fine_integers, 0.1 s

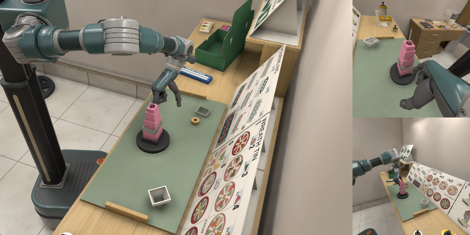R 511 -156 109, 21 -34 -92, -87 -50 -1, 51, tips 15 1 124, 15 91 125, 6 43 74, -10 40 66, -22 39 59. Base. Camera 543 -1042 891, 0 73 -68, 100 3 3
51125,-15572,10890,25094,-14519,5366,5117,1517,125,12437,1532,9147,12542,645,4338,7407,-1000,4042,6603,-2160,3920,5935,0,0,0

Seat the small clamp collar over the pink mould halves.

51904,-14621,10429,26532,-12385,5503,5144,1524,134,12439,1536,9166,12541,646,4374,7381,-1009,4060,6541,-2132,3924,5942,6,-7,0
